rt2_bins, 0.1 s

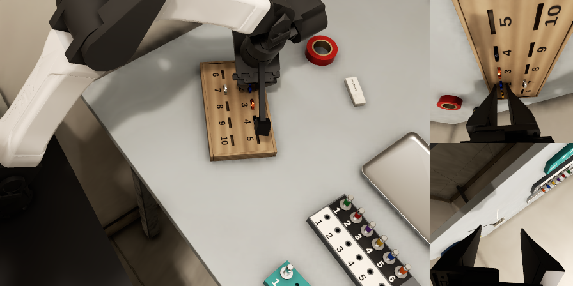R 282 -328 92, 87 13 -48, 24 75 62, 75. L 514 309 34, 18 38 -91, -91 42 0, 18. Camera 134 -119 831, 29 39 -87, 86 -51 5

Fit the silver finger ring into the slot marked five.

0 128 128 128 128 128 128 0 127 128 133 128 128 128 192
